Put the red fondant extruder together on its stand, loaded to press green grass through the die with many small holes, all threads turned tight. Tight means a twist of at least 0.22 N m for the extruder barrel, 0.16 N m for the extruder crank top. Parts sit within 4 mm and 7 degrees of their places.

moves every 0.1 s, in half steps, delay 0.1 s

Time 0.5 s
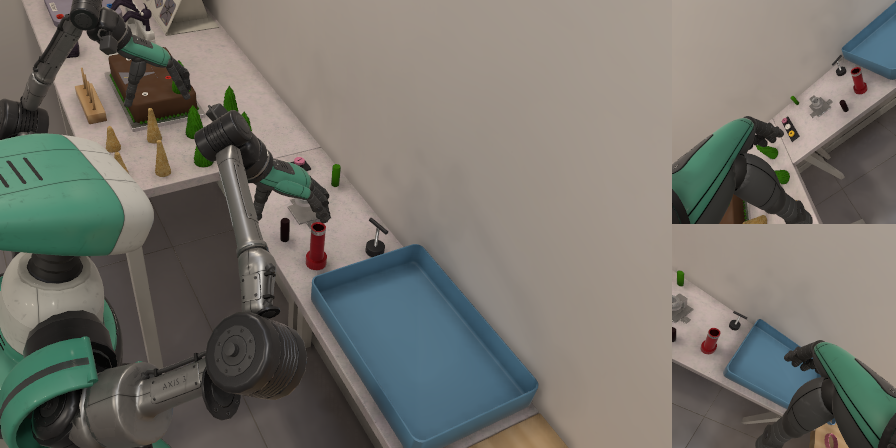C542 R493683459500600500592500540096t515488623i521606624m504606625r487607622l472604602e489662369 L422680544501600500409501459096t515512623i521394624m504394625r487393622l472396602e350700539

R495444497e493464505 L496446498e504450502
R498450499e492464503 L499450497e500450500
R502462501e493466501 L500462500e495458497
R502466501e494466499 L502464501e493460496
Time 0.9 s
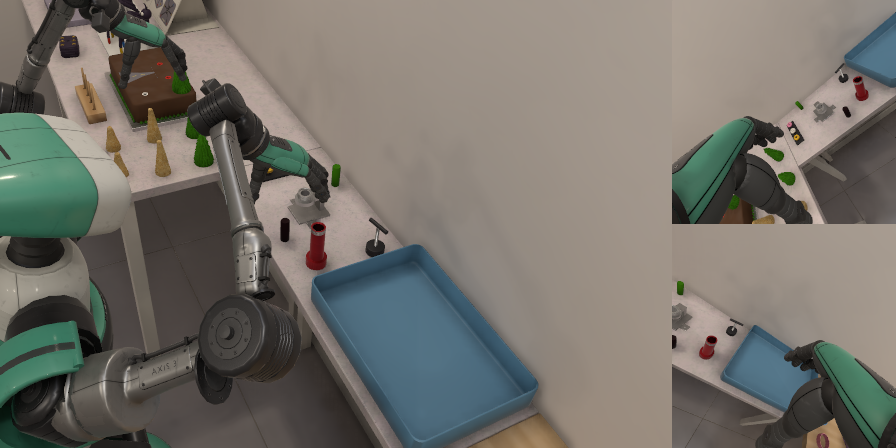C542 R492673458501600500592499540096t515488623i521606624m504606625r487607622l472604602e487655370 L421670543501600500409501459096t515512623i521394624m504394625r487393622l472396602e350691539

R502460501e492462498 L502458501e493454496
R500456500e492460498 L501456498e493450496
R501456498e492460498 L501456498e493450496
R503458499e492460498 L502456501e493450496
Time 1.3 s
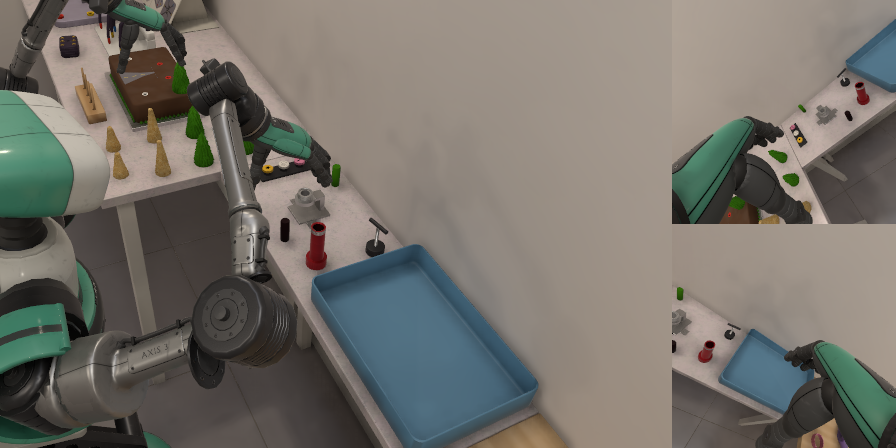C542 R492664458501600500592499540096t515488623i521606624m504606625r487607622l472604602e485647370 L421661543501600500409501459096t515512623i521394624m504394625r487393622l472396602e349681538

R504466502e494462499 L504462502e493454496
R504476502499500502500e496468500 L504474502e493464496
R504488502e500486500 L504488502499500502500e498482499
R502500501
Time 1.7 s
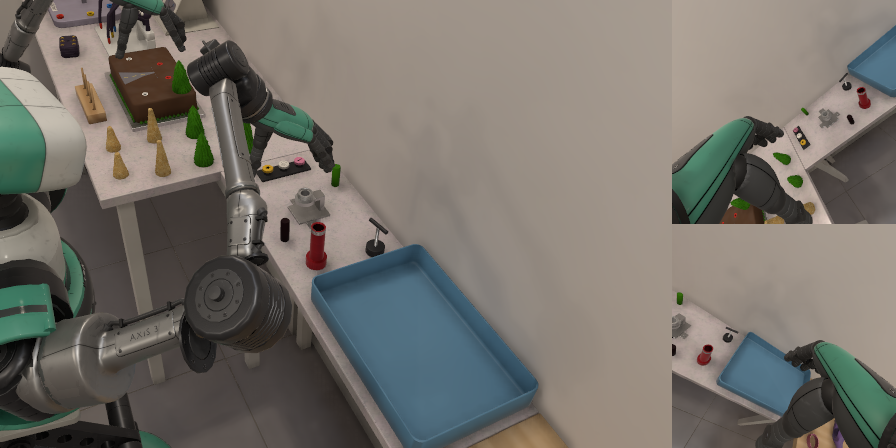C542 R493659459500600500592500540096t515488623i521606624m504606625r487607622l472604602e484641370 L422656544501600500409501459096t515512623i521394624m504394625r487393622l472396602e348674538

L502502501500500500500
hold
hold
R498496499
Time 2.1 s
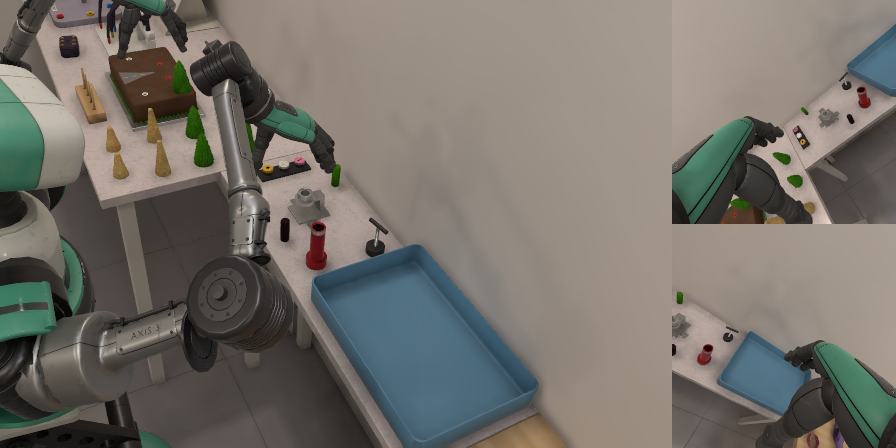C542 R493659459500600500592500540096t515488623i521606624m504606625r487607622l472604602e485641370 L423656544500600500409500459096t515512623i521394624m504394625r487393622l472396602e348674538

B503500500
B510501500
B519501500
B527502500
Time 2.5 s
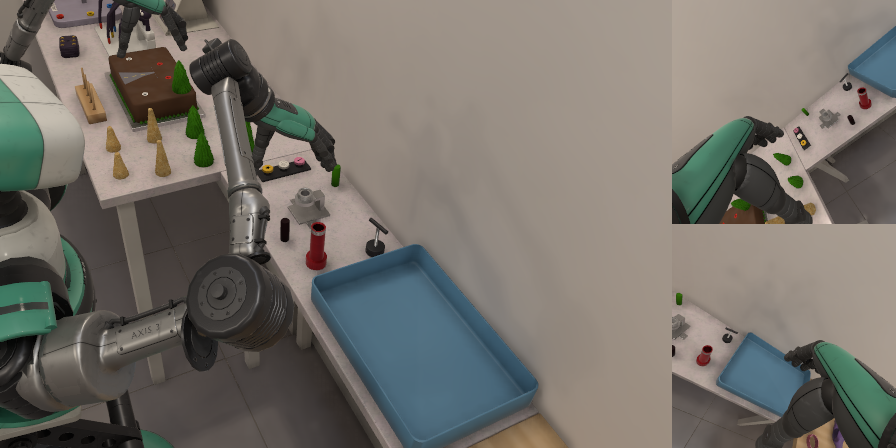C542 R494659459500600500592500540096t515488623i521606624m504606625r487607622l472604602e486641370 L423656544501600500409501459096t515512623i521394624m504394625r487393622l472396602e349674538

B533502500
B537502500
B539502500
B539503500
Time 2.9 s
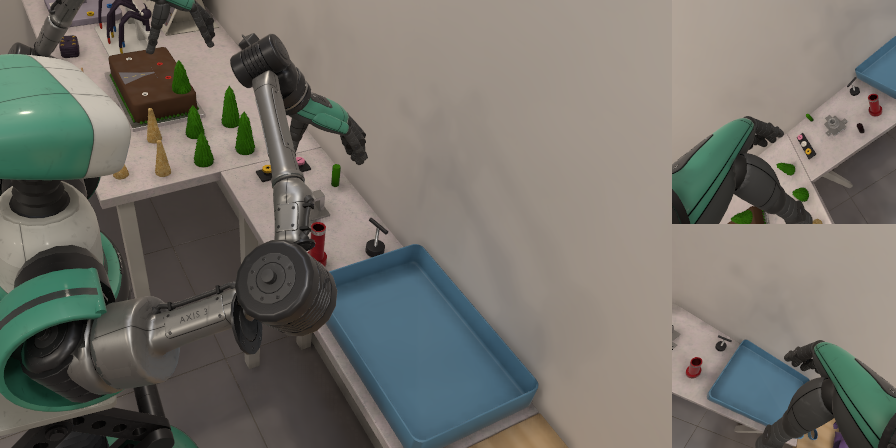C542 R510659467500600500592500540096t515488623i521606624m504606625r487607622l472604602e501641378 L439656552500600500409500459096t515512623i521394624m504394625r487393622l472396602e364674546

B537503500
B534502500
R498498499 B528501500
B521501500
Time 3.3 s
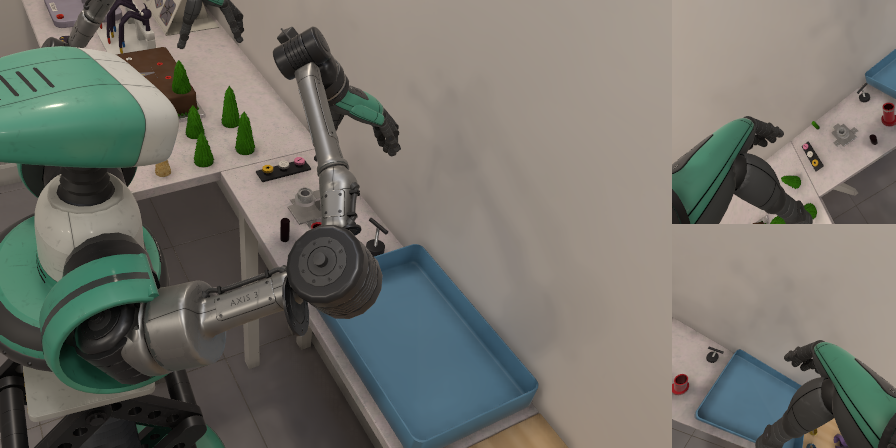C542 R521659474500600500592500540096t515488623i521606624m504606625r487607622l472604602e511641383 L450656559500600500409500459096t515512623i521394624m504394625r487393622l472396602e374674551

B512501500
hold
hold
hold
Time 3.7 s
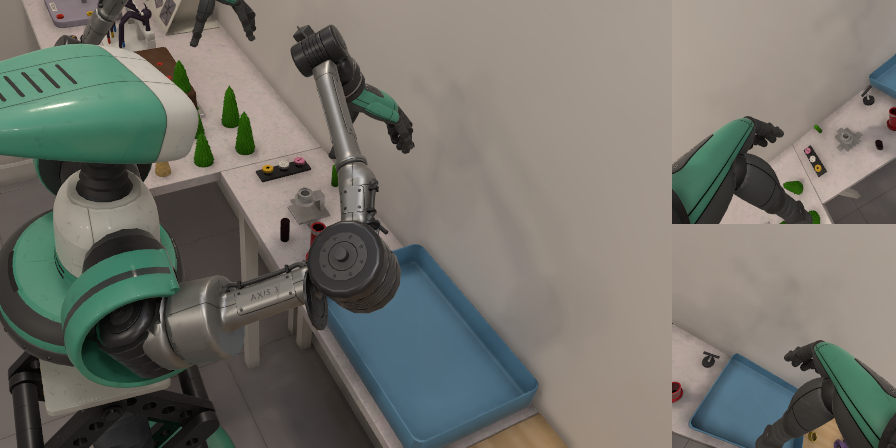C542 R525659475500600500592500540096t515488623i521606624m504606625r487607622l472604602e516641386 L454656560500600500409500459096t515512623i521394624m504394625r487393622l472396602e379674554

hold
hold
hold
Li499500500m500504500
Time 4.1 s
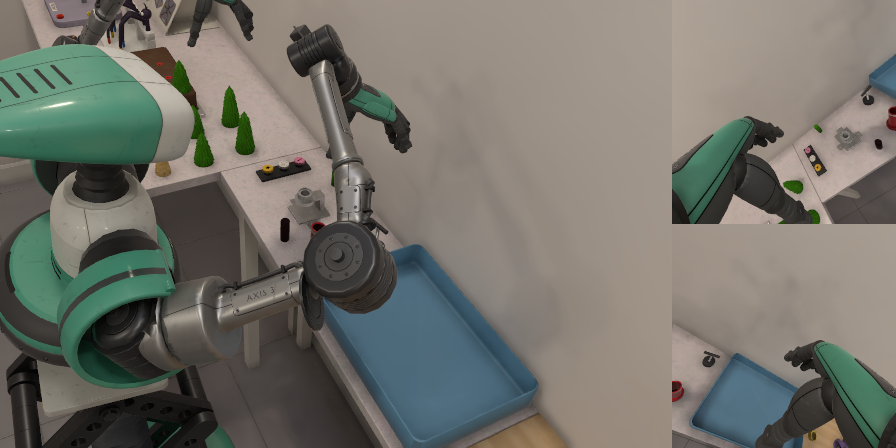C542 R525659475500600500592500540096t515488623i521606624m504606625r487607622l472604602e516641386 L454656560500600500409500459096t515512623i521394624m504394625r487393622l472396602e379674554

Li498500500m500524497r500516501l500505502
Li496500500m501550480r500543492l502529507
Li495500500m502553457r502561465l506557491
Lm502532458r503546448l507557463
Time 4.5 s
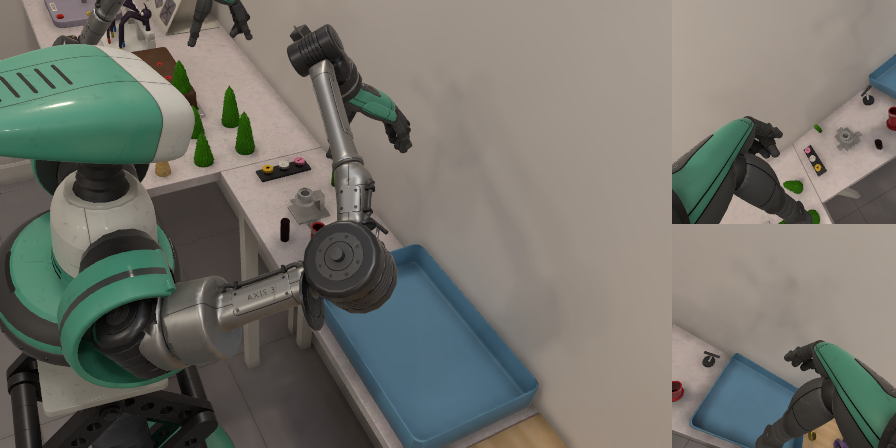C542 R525659475500600500592500540096t515488623i521606624m504606625r487607622l472604602e516641386 L454656560501600500409501459077t515512623i517394624m505446603r488441610l474431608e379674554

Lm501511476r502519460l504530455
Lm500503492l500506469
Lm500501495r500500496l500500491
L500500500t500499501i500502501r500500496l501499496
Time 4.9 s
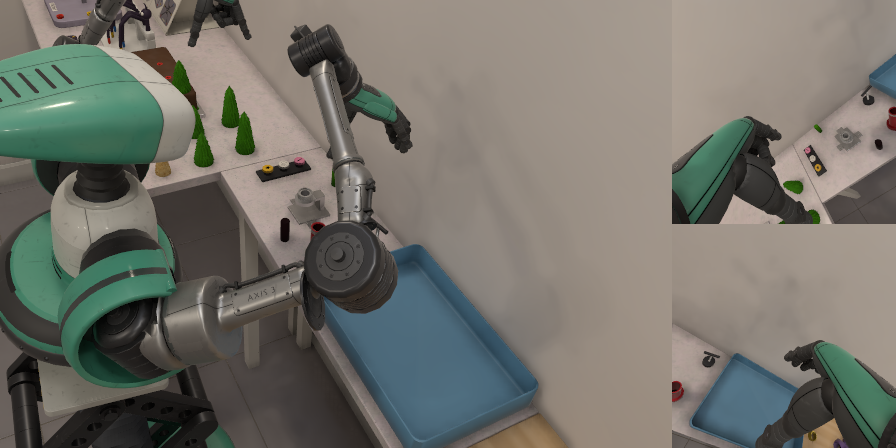C542 R525659475500600500592500540096t515488623i521606624m504606625r487607622l472604602e516641386 L454656560500600500409500459071t515512623i515396624m506457578r490460570l478461562e379674554

L506516505500496500500t500493501i500507501
L513538514500490500500t500488502i500512501
L523570525500482500500t500486501i500512496
L532594534500476500500i500511491
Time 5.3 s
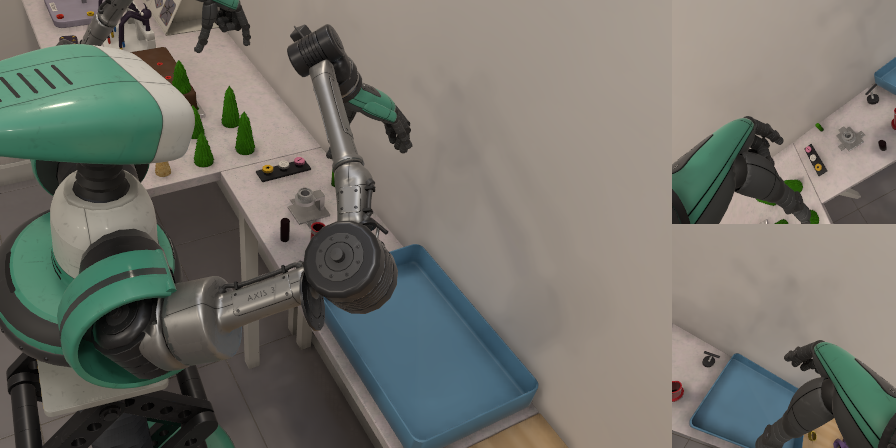C542 R525659475500600500592500540096t515488623i521606624m504606625r487607622l472604602e516641386 L456663563500600500412500453053t515501626i515410625m506457575r490460567l479461560e379679554

L539610538500470500500i500511484
L540614541500468500500t500498496i501511486
L540616541500468500500t500494492i501509492
L542618542501468498500t501489484i501503498e486524488
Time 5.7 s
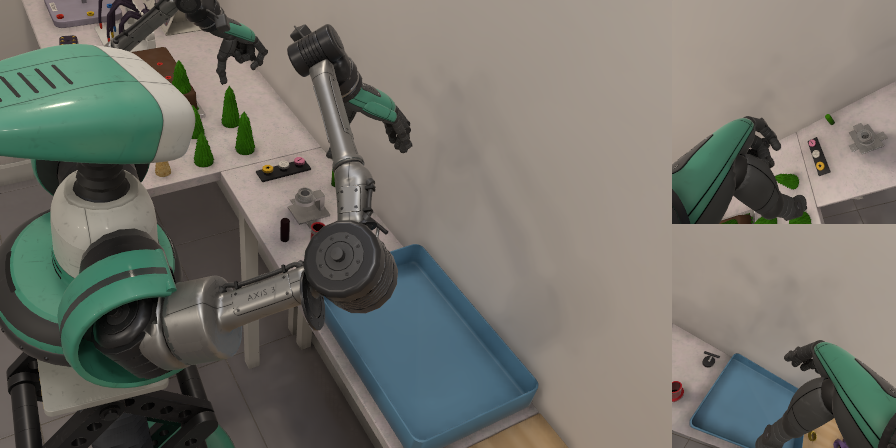C542 R525659475500600500592500540096t515488623i521606624m504606625r487607622l472604602e516641386 L464687571500600499424499435038t516493621i516425608m506457575r490460567l479461560e378689551

L542620542503468499500t500490485i500503500
L542620542502468501500t500491490i500502500
L541618543500468500500t499500503i501504499m500500499r500500499l500500499
L541618543501468498500t500500499i500501500l500501500
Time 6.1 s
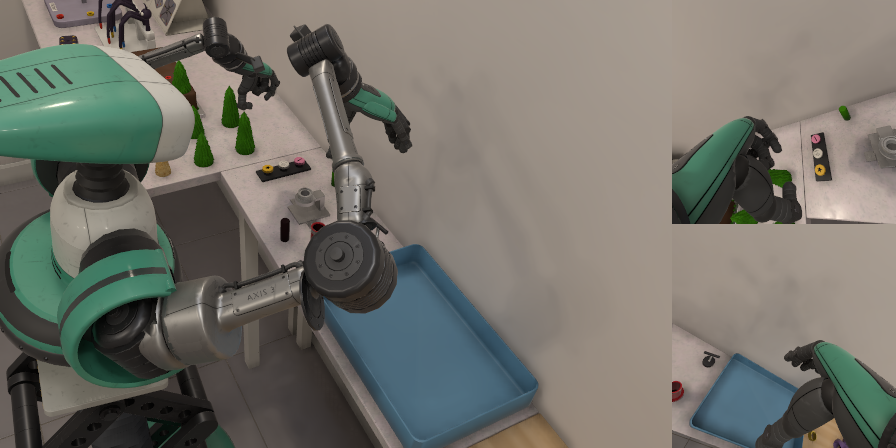C542 R525659475500600500592500540096t515488623i521606624m504606625r487607622l472604602e516641386 L472708579499600500438499422025t516482607i517427608m506457575r490460567l479461560e377689551

L541620543501468498500t500498498i500501500
L541620543501466498500t501491495i501506498m500500498r500499498l500500499
L535614545500466500500t500499499i500499500m500500501r500499500l500499500e592358527
L533608544502468501500t501500500m500500501r500500501
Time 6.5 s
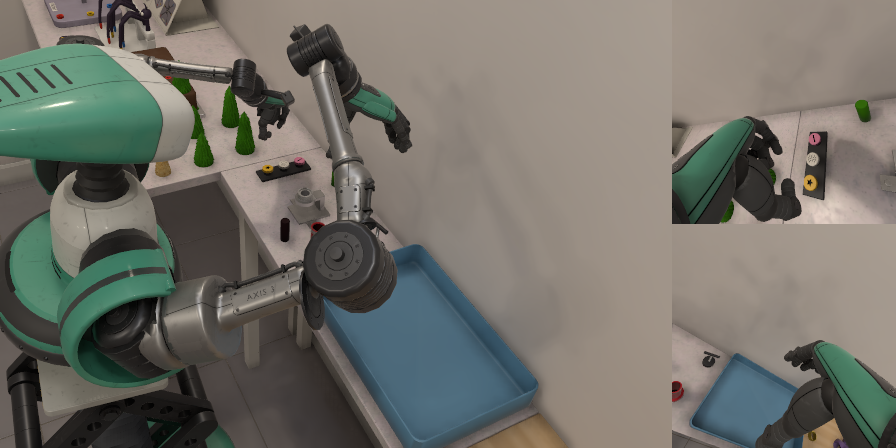C542 R524659475500600500592500540096t515488623i521606624m504606625r487607622l472604602e516641386 L481735589499600499460499408018t516477606i517432606m506457573r490460565l478461559e388666556

L533594533501476498500l500500501
L527568523501482498500
L514538512
Ll501500500
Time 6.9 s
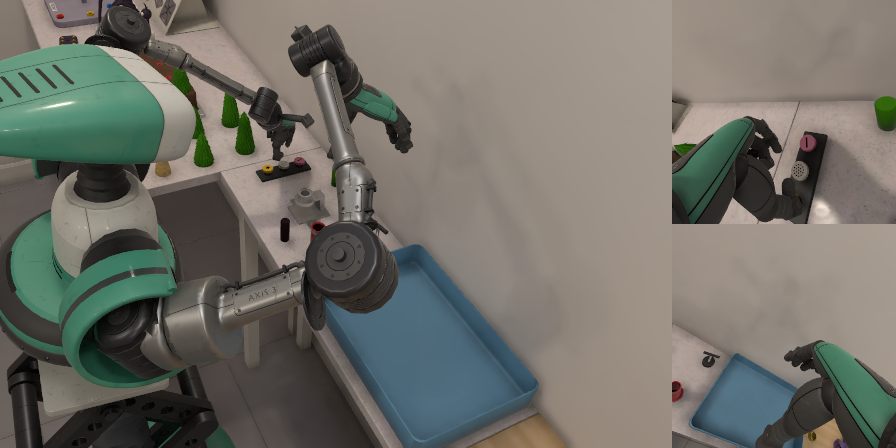C542 R525659475500600500592500540096t515488623i521606624m504606625r487607622l472604602e516641386 L486750593499600499471499404022t517479606i517428607m506457574r490460566l478461560e404659557

hold
L500496500501500498500
hold
L500502500
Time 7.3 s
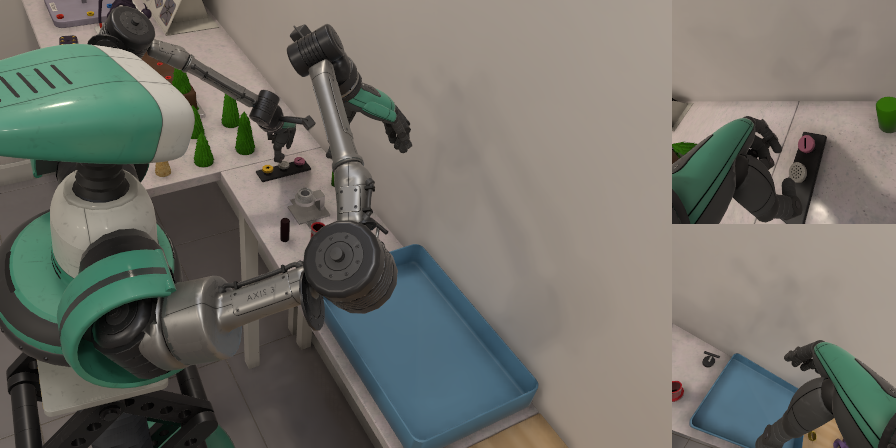C542 R525659475500600500592500540096t515488623i521606624m504606625r487607622l472604602e516641386 L486751593500600500472500404022t517479606i517428607m506457574r490460566l479461560e406659557

L497516501
L495534502
L495544502
L497542501
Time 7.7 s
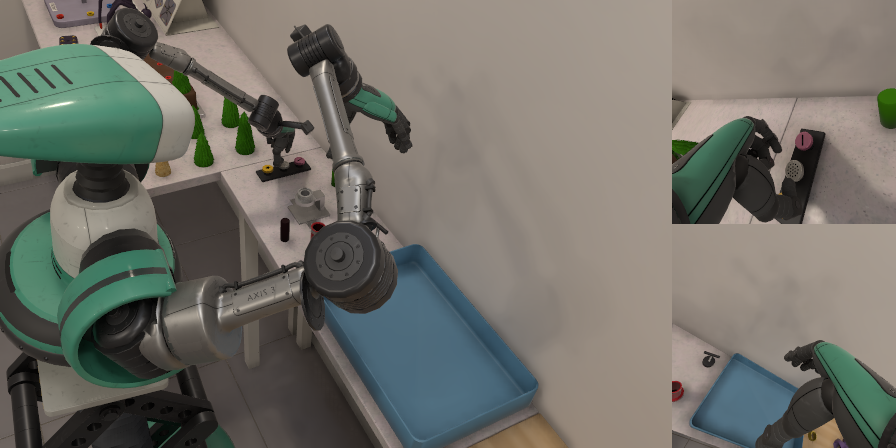C542 R525659475500600500592500540096t515488623i521606624m504606625r487607622l472604602e516641386 L486757594500600500472500404022t517479606i517428607m506457574r490460566l479461560e409660557

L499526502
L500510500
hold
Lt500498500i500502500
Lt500495500i500505500
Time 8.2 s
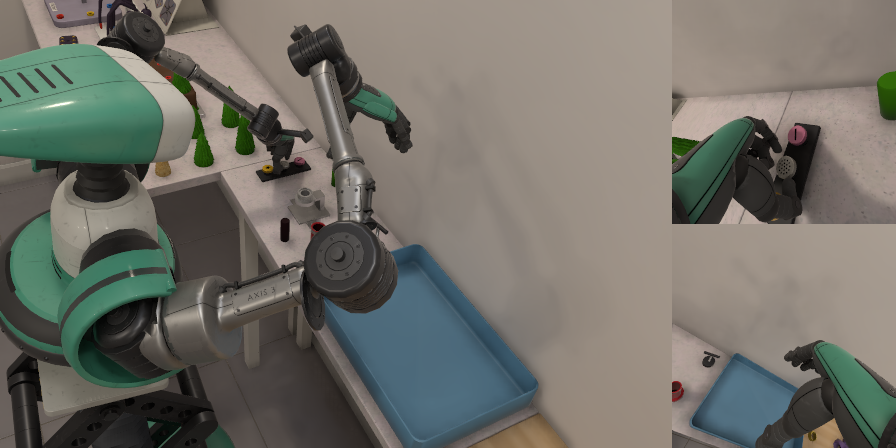C542 R525659475500600500592500540096t515488623i521606624m504606625r487607622l472604602e516641386 L486760594500600500472500404021t517479606i517428607m506457574r490460566l479461560e410661558

hold
Li500505500
Lt500498500i500505500
Lt500498500i500505500
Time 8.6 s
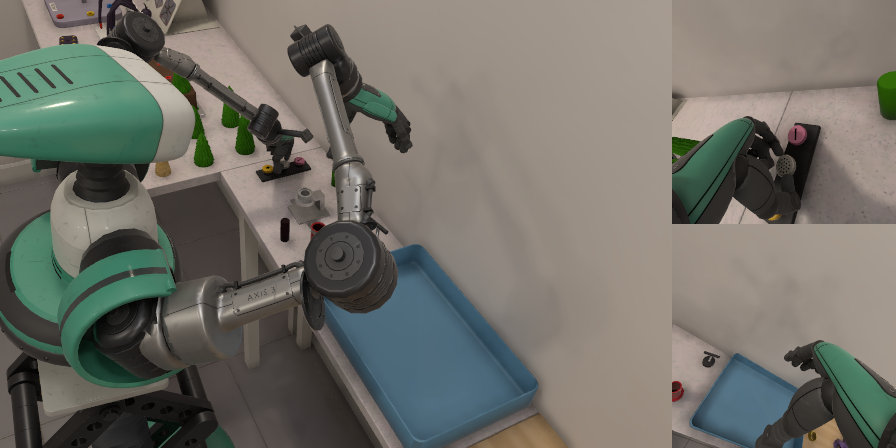C542 R525659475500600500592500540096t515488623i521606624m504606625r487607622l472604602e516641386 L486760594500600500472500404014t517474606i517434608m506457574r490460566l479461560e410661558

Lt500501500i500501500
Lt500499499i500502499m500500499r500500499l500500499
Lt500497499i500503498m500500497r500500497l500500497
Lm500500497
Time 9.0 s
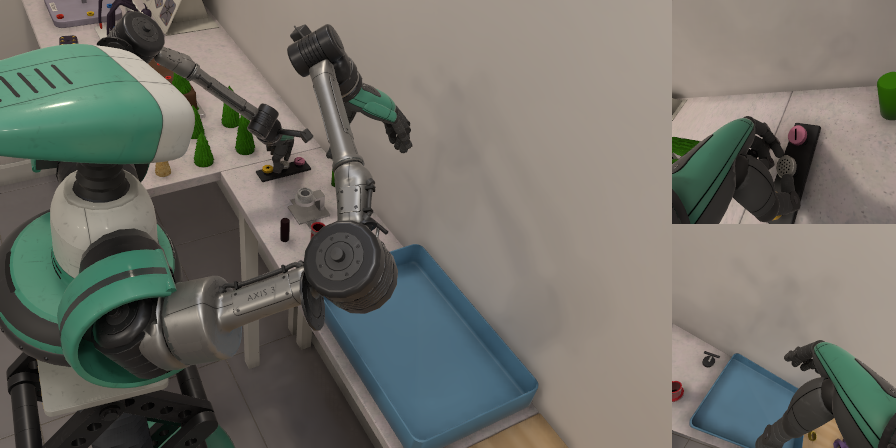C542 R525659475500600500592500540096t515488623i521606624m504606625r487607622l472604602e516641386 L486760594500600500472500404013t517474606i518435608m506457573r490460566l479461559e410661558

Lt501496499i501505499m500500497r500500497l501500497
Lm500500497r500500497
Lm500500497r500500497l501500498
Lt500497498m500500497r500500497l500500498
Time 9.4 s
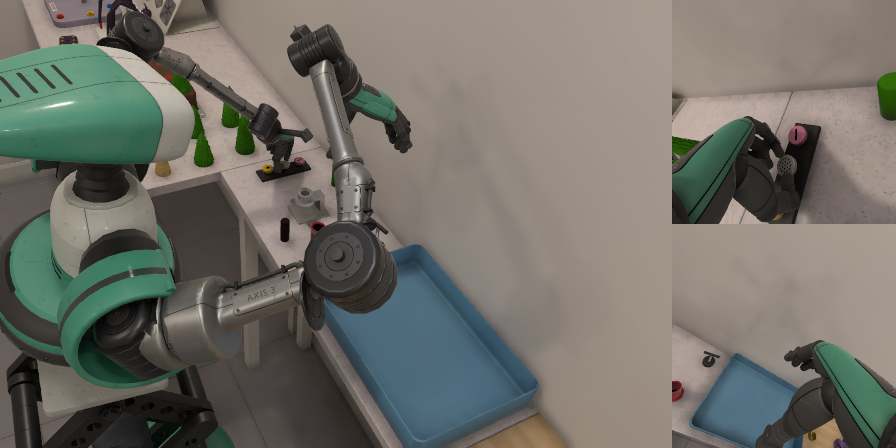C542 R525659475500600500592500540096t515488623i521606624m504606625r487607622l472604602e516641386 L486760594500600500472500404012t518473607i518435608m506457569r490460562l479461556e410661558

L500488496
L504468488500504500500m500500497r500499498l500499498
L514454464500512500500
L524448436500520500500
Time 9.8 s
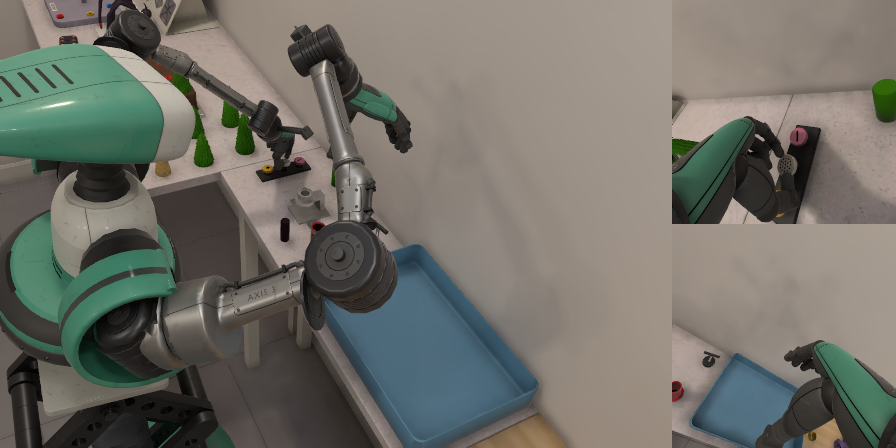C542 R525659475500600500592500540096t515488623i521606624m504606625r487607622l472604602e516641386 L486756592500600500470500405012t518472607i518435609m506456566r490460559l479460553e409660558

L533448414500526500500i501505497m500499499r500499499l500499499
L538448405500530500500
L537450402500530500500
L537450402500530500500r499499499
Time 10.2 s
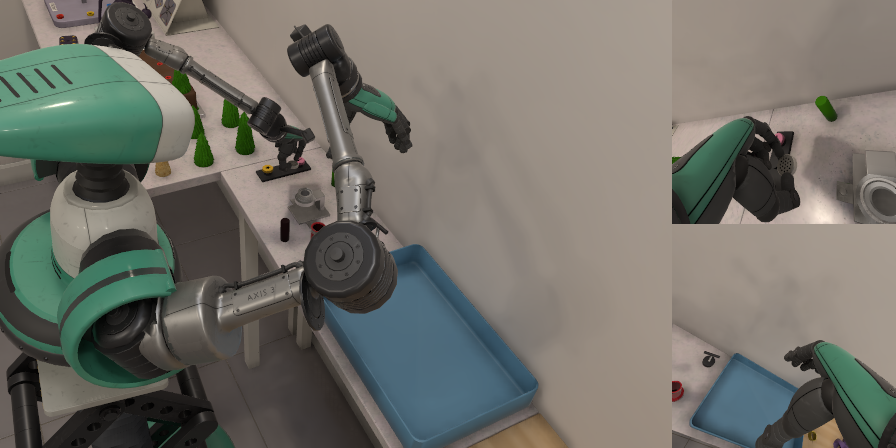C542 R525659475500600500592500540096t515488623i521606624m504606625r487607622l472604602e516641386 L494744572500600500451500413012t518472607i518435608m506456564r490459558l478459552e405656557

L536454404499530502500
L535462410497528501500
L524490436497520501500
L512520468498510499500
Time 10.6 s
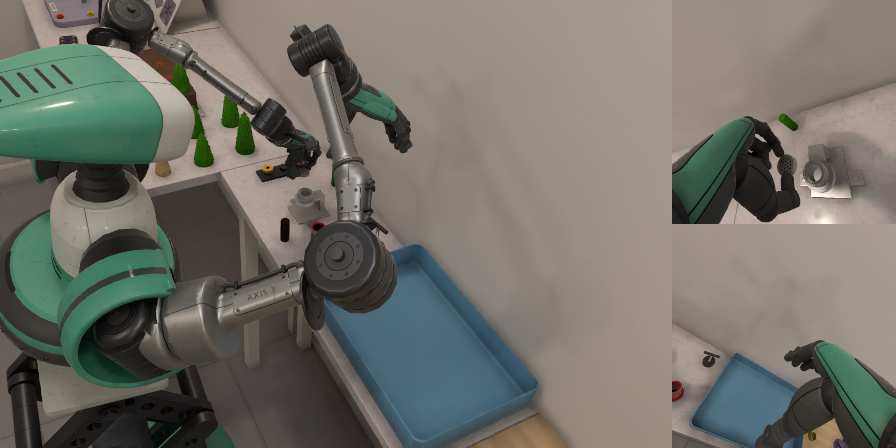C542 R525659475500600500592500540096t515488623i521606624m504606625r487607622l472604602e516641386 L500737555500600500435500424012t518472607i518435608m506456564r490458557l478459552e410651555

L503528490498504499500
hold
hold
hold
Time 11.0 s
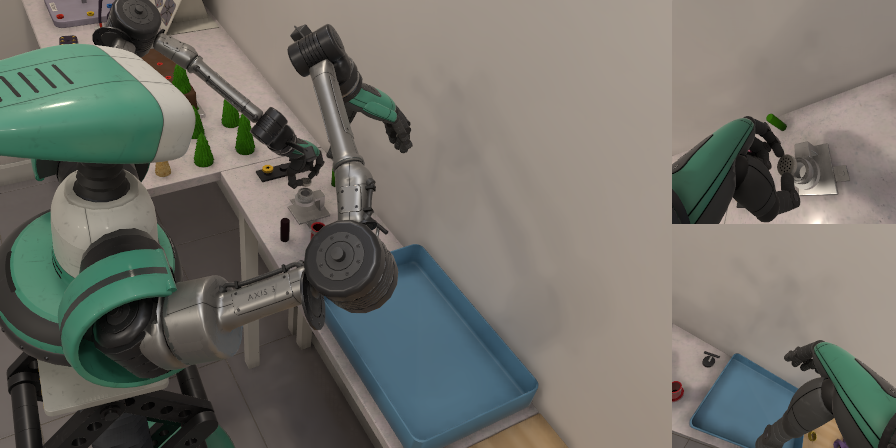C542 R525659475500600500592500540096t515488623i521606624m504606625r487607622l472604602e516641386 L500741553500600500434500425012t518472607i518435608m506456564r490458557l478459552e411651555

hold
hold
L501514498
L502528496
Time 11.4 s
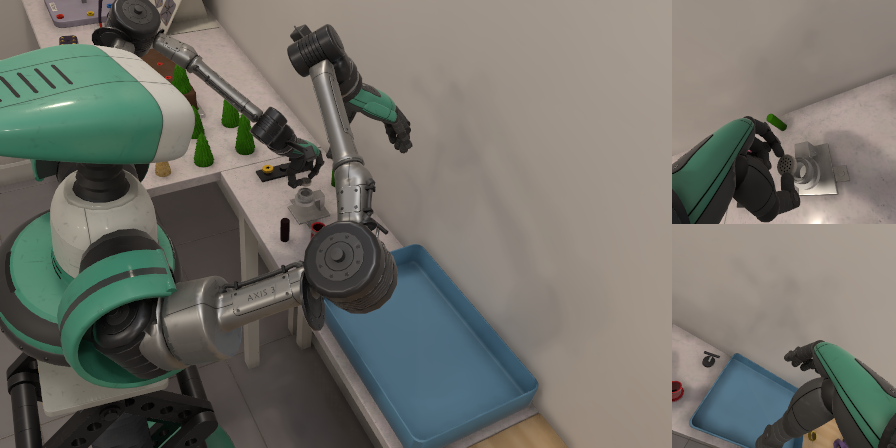C542 R525659475500600500592500540096t515488623i521606624m504606625r487607622l472604602e516641386 L500742553500600499434500425012t518472607i518435608m506456564r490458557l478459552e412652555

L501530498
L500522500
L500516500
L499514497t499498499i500504498
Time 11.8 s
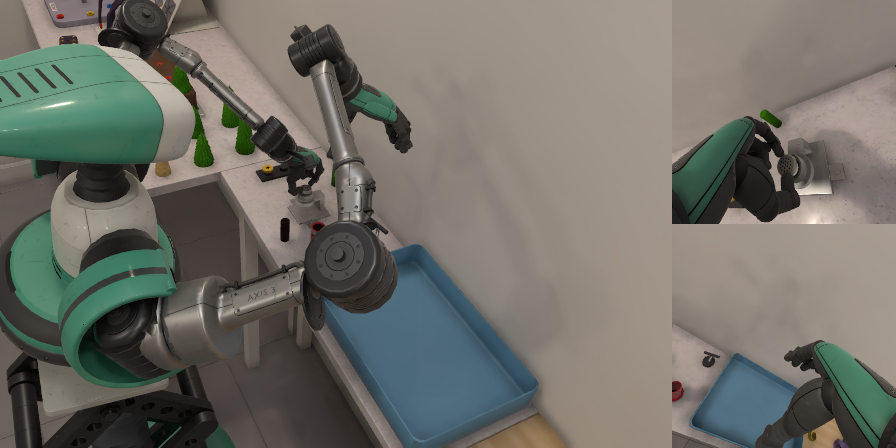C542 R525659475500600500592500540096t515488623i521606624m504606625r487607622l472604602e516641386 L501747553500600500434500425012t518472607i518435608m506456564r490458557l478459552e415653555

Lt500499500i500501500
L500504500t500501500i500499500
Lt500502500
Lt500503500i500497500
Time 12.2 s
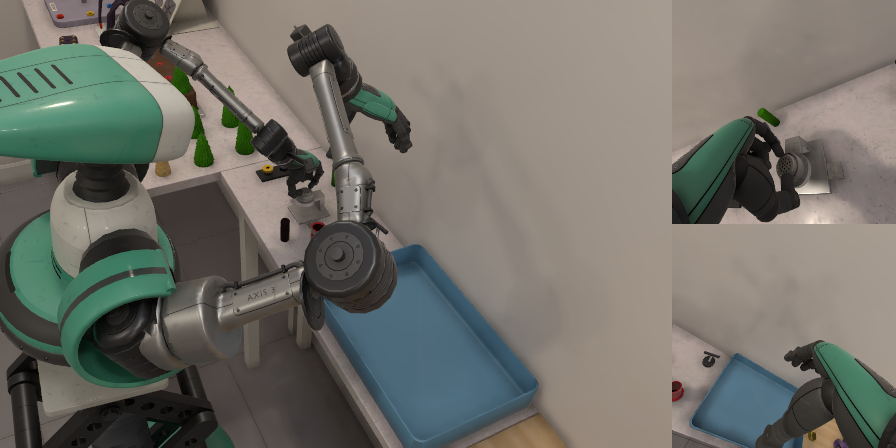C542 R525659475500600500592500540096t515488623i521606624m504606625r487607622l472604602e516641386 L501748553500600499434500425013t517473607i518434608m506456564r490458557l478459552e415653555

Lt500503500i500497500
Lt499506501i499493500m500501504r500501502l500501502
Lt499506500i499493499m500500506r500501504
Lt499504499m500501507l501503503
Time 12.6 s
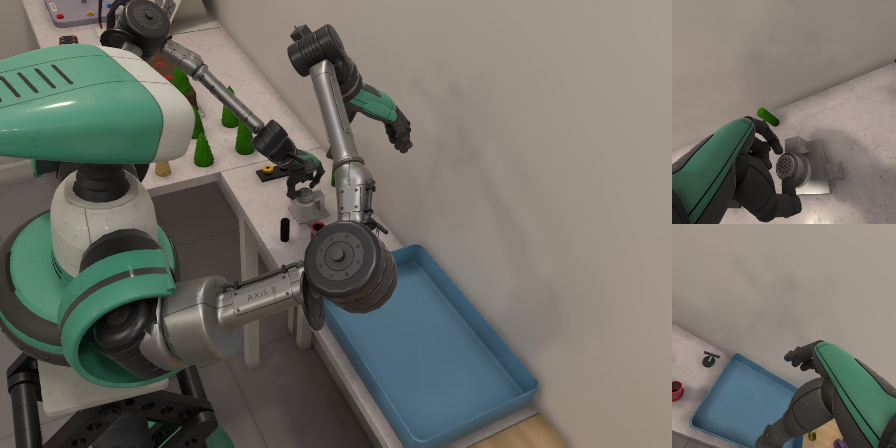C542 R525659475500600500592500540096t515488623i521606624m504606625r487607622l472604602e516641386 L501748553500600499434500425023t517480607i517427608m506456568r490459559l478459554e415654555

Lt500501499m500500505l501502503
L500496500m500500503r500500502l501501503
L500482500m500500502r500500502
L498468499r500500502l500500502
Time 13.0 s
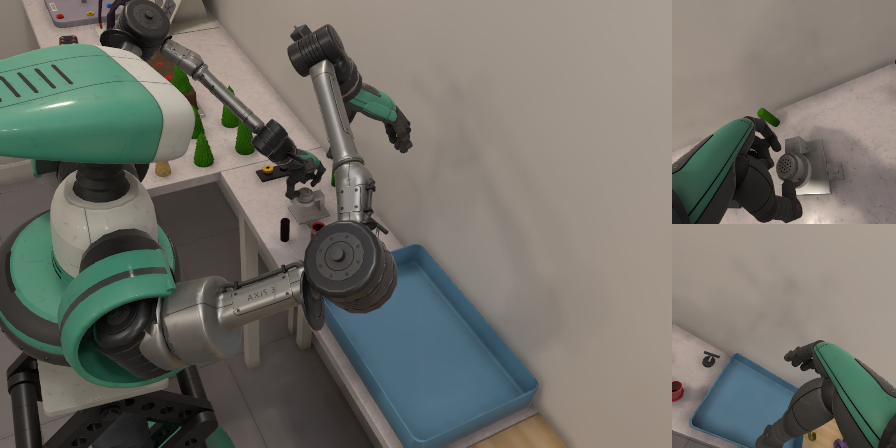C542 R525659475500600500592500540096t515488623i521606624m504606625r487607622l472604602e516641386 L501747553500600500434500425025t517481606i517425607m506457573r490459563l479461557e415653555

L498462499r500500502
L498464499r500500502l500500502
L500476500r500500502
hold
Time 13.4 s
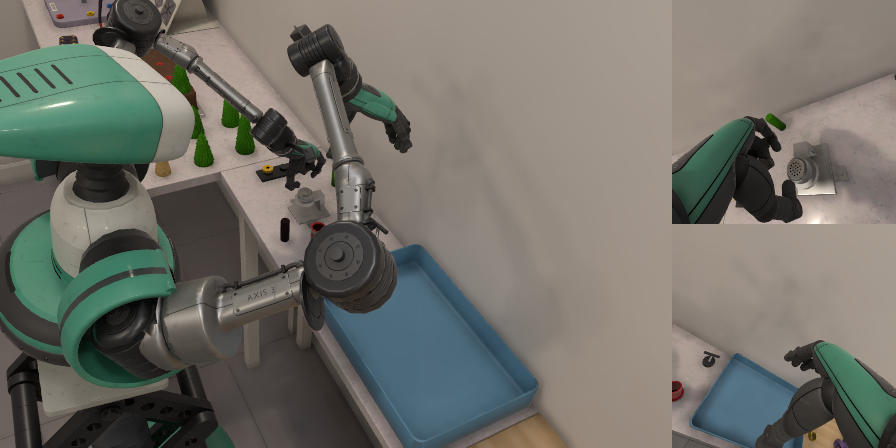C542 R525659475500600500592500540096t515488623i521606624m504606625r487607622l472604602e516641386 L501740553500600500434500425025t517481606i517425607m506457574r490459565l478462559e411651555

hold
hold
Lt500500501i500499502m500500501
Lt501504509i500493511m499499512
Lt502514516i501481517m499490532
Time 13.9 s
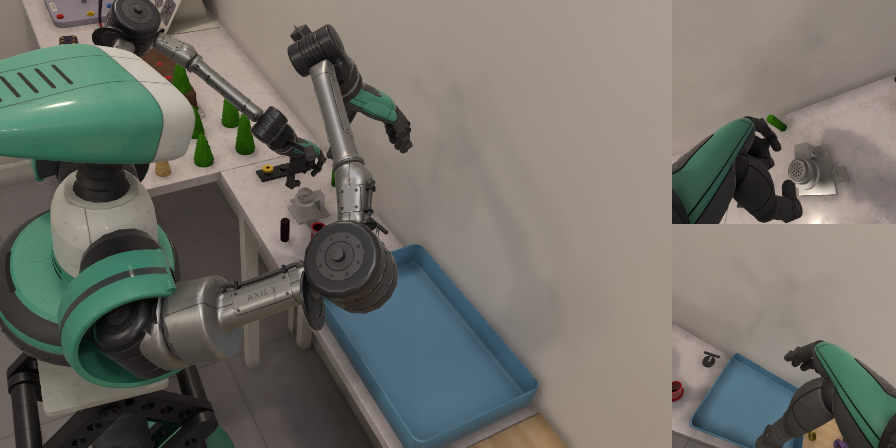C542 R525659475500600500592500540096t515488623i521606624m504606625r487607622l472604602e516641386 L501740553500600499434500425027t517482609i516422612m506457578r490459566l478461560e411651555

Lt498525515i504475513m499462546
Lt498525507i507480505m501441536
Lt499515501i504493501m501450516
Lt499506499i503497499m501474501
